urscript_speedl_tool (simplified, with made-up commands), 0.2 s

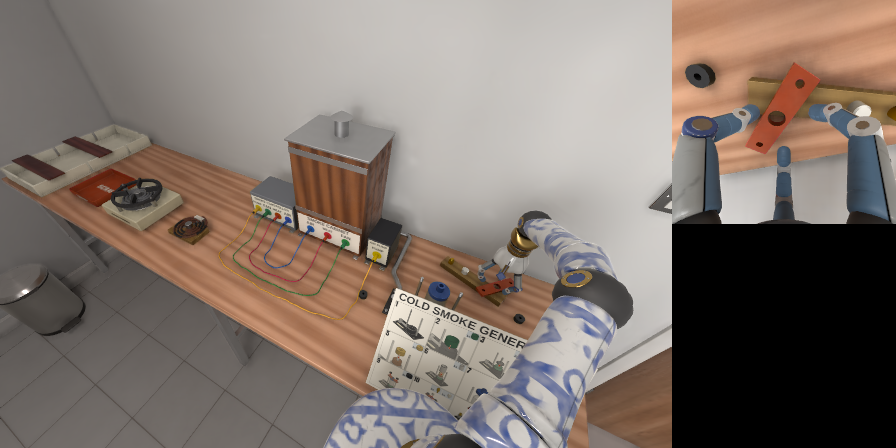R 517 758 539, 1 100 2, -29 -2 96, 64, tips 0 -40 146, 35 20 146, -34 20 146. Base. Camera 1609, 0 69 73, 100 0 0

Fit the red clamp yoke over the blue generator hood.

speedl(in_tool([0.000, 0.000, 0.059, 0.04, 0.04, 0.00]), a=5)
rq_move(142)
set_thumb([0.000, 0.000, 0.000])
set_index([0.000, 0.000, 0.000])
set_middle([0.000, 0.000, 0.000])
set_base([0.000, 0.000, 0.00])
